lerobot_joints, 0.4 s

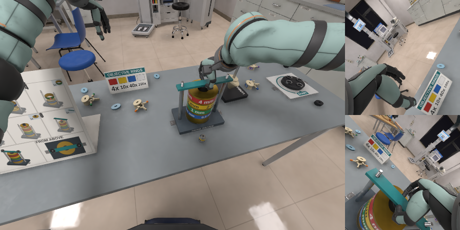R joints 112 65 -82 109 95 -76 83, 581 -109 189, 0 1 -100, 97 25 0, 12, tips 14 21 91, 15 55 92, 5 37 53. L joints 104 44 -41 43 87 -97 47, 759 249 281, 0 -1 -100, -100 0 0, 48, tips 13 -9 105, 18 -70 105, 3 -70 106. Torso joints 138. Base. Head 0 36. Camera 222 0 477, 62 0 -79, 0 -100 0
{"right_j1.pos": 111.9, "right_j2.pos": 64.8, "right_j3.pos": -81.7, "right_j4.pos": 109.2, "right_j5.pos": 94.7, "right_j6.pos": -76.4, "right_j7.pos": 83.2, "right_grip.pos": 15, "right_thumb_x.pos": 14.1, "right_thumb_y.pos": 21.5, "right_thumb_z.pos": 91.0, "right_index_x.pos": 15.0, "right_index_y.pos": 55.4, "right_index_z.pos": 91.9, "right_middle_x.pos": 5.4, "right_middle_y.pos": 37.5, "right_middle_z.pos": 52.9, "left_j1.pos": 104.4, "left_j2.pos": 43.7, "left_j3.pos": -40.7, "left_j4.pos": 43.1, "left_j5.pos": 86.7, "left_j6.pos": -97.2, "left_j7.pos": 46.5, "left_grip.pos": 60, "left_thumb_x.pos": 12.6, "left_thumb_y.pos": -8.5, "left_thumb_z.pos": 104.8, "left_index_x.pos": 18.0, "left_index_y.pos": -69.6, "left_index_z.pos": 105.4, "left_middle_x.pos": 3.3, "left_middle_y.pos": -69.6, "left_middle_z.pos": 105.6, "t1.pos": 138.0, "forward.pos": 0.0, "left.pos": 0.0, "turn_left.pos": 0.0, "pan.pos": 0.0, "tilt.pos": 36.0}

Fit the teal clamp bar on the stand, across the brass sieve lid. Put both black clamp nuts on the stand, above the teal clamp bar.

{"right_j1.pos": 112.0, "right_j2.pos": 64.8, "right_j3.pos": -81.6, "right_j4.pos": 109.1, "right_j5.pos": 94.9, "right_j6.pos": -76.5, "right_j7.pos": 83.1, "right_grip.pos": 16, "right_thumb_x.pos": 14.1, "right_thumb_y.pos": 20.4, "right_thumb_z.pos": 91.1, "right_index_x.pos": 14.8, "right_index_y.pos": 56.4, "right_index_z.pos": 91.8, "right_middle_x.pos": 5.4, "right_middle_y.pos": 37.5, "right_middle_z.pos": 52.9, "left_j1.pos": 104.5, "left_j2.pos": 43.7, "left_j3.pos": -40.7, "left_j4.pos": 43.0, "left_j5.pos": 86.7, "left_j6.pos": -97.2, "left_j7.pos": 46.4, "left_grip.pos": 60, "left_thumb_x.pos": 12.6, "left_thumb_y.pos": -8.6, "left_thumb_z.pos": 104.9, "left_index_x.pos": 18.0, "left_index_y.pos": -70.0, "left_index_z.pos": 105.4, "left_middle_x.pos": 3.4, "left_middle_y.pos": -70.3, "left_middle_z.pos": 105.5, "t1.pos": 138.0, "forward.pos": 0.1, "left.pos": -0.1, "turn_left.pos": 0.0, "pan.pos": 0.0, "tilt.pos": 36.0}
